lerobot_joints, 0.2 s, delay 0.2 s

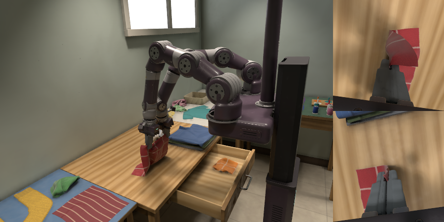R joints -32 60 16 76 -30 39 -32, 467 -14 941, 7 -32 -94, -100 -1 -7, 5. L joints -7 57 4 104 -25 12 -58, 470 156 947, 8 8 -99, 100 -1 8, 2. Torso joints 866. Base. Camera -198 959 1485, 53 -79 -32, -84 -54 -7
{"right_j1.pos": -32.4, "right_j2.pos": 60.0, "right_j3.pos": 15.7, "right_j4.pos": 75.7, "right_j5.pos": -29.7, "right_j6.pos": 39.0, "right_j7.pos": -32.2, "right_grip.pos": 5, "left_j1.pos": -7.5, "left_j2.pos": 57.2, "left_j3.pos": 3.5, "left_j4.pos": 104.2, "left_j5.pos": -25.2, "left_j6.pos": 12.1, "left_j7.pos": -58.2, "left_grip.pos": 2, "t1.pos": 866.2, "forward.pos": 0.0, "left.pos": 0.0, "turn_left.pos": 0.0}

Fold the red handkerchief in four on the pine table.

{"right_j1.pos": -33.9, "right_j2.pos": 60.7, "right_j3.pos": 18.0, "right_j4.pos": 77.9, "right_j5.pos": -27.6, "right_j6.pos": 36.7, "right_j7.pos": -32.2, "right_grip.pos": 0, "left_j1.pos": -8.0, "left_j2.pos": 57.7, "left_j3.pos": 7.5, "left_j4.pos": 105.5, "left_j5.pos": -30.3, "left_j6.pos": 10.0, "left_j7.pos": -52.5, "left_grip.pos": 5, "t1.pos": 866.2, "forward.pos": -0.1, "left.pos": 0.2, "turn_left.pos": 0.0}
